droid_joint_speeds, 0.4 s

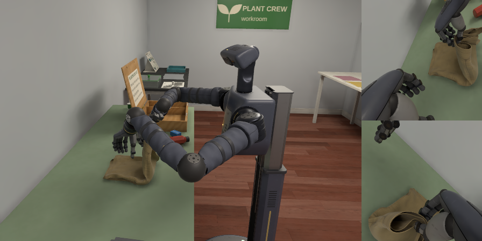R joints 84 35 -84 117 53 -87 78, 513 -73 990, -3 0 -100, 100 5 -3, 1, tips 16 41 123, 19 58 126, 3 56 126, -13 49 122, -28 50 109. L joints 75 44 -61 99 83 -73 -3, 563 133 1042, 0 0 -100, -59 81 0, 51, tips 15 -14 125, 21 -80 126, 4 -80 125, -12 -81 122, -28 -83 110. Torso joints 692. Base. Camera 383 1267 1588, -4 -94 -33, -100 3 2

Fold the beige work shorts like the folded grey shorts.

[-0.01, -0.01, 0.00, -0.07, -0.01, 0.04, -0.05, 1.00, 0.000, 0.000, 0.000, 0.000, 0.000, 0.000, 0.000, 0.000, 0.000, 0.000, 0.000, 0.000, 0.000, 0.000, 0.000, 0.00, 0.00, 0.00, 0.00, 0.00, 0.00, 0.00, 0.46, 0.000, 0.000, 0.000, 0.000, 0.000, 0.000, 0.000, 0.000, 0.000, 0.000, 0.000, 0.000, 0.000, 0.000, 0.000, 0.000, 0.000, 0.000, -0.002]
